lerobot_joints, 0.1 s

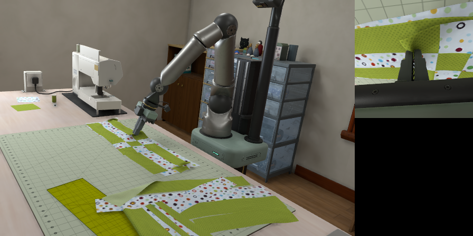R joints -48 20 -58 135 29 16 -30, 455 -69 33, 32 -20 -93, 6 98 -19, 2. Torso joints 485. Camera 1086 1019 497, -59 -75 -29, -80 59 10
{"j1.pos": -47.9, "j2.pos": 20.3, "j3.pos": -58.1, "j4.pos": 134.7, "j5.pos": 28.9, "j6.pos": 15.9, "j7.pos": -30.2, "grip.pos": 1, "t1.pos": 484.7}

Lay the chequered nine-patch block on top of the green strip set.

{"j1.pos": -38.8, "j2.pos": 18.2, "j3.pos": -51.5, "j4.pos": 136.1, "j5.pos": 29.0, "j6.pos": 12.8, "j7.pos": -38.3, "grip.pos": 0, "t1.pos": 484.7}
